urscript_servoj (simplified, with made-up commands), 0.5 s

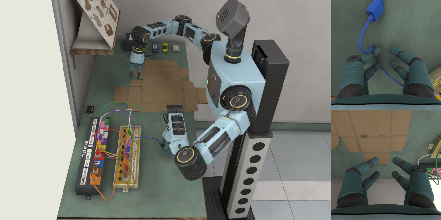R joints 70 74 -62 121 84 -95 -39, 432 -305 176, 15 -1 -99, 11 99 0, 28, tips 19 -22 131, 19 22 131, -19 22 131, -19 -22 131. L joints 67 40 -95 131 64 -87 -67, 291 84 18, 0 0 -100, 94 35 0, 20, tips 19 18 131, 19 -18 131, -19 -18 131, -19 18 131. Torso joints 688. Base. Camera 503 1174 1173, -12 -76 -64, -99 13 4
right: servoj([1.2263, 1.2967, -1.0746, 2.1093, 1.4590, -1.6626, -0.6892])
right: rq_move(191)
right: set_thumb([0.019, -0.022, 0.131])
right: set_index([0.019, 0.022, 0.131])
right: set_middle([-0.019, 0.022, 0.131])
right: set_ring([-0.019, -0.022, 0.131])
left: servoj([1.1699, 0.6896, -1.6607, 2.2888, 1.1107, -1.5194, -1.1612])
left: rq_move(210)
left: set_thumb([0.019, 0.018, 0.131])
left: set_index([0.019, -0.018, 0.131])
left: set_middle([-0.019, -0.018, 0.131])
left: set_ring([-0.019, 0.018, 0.131])
set_torso([0.688])
set_base([0.000, 0.000, 0.0000])

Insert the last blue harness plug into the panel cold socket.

right: set_thumb([0.019, -0.023, 0.131])
left: servoj([1.1824, 0.6552, -1.6415, 2.2697, 1.1375, -1.5368, -1.1536])
left: set_thumb([0.019, 0.018, 0.132])
left: set_ring([-0.019, 0.018, 0.132])
set_base([0.000, 0.000, 0.0002])
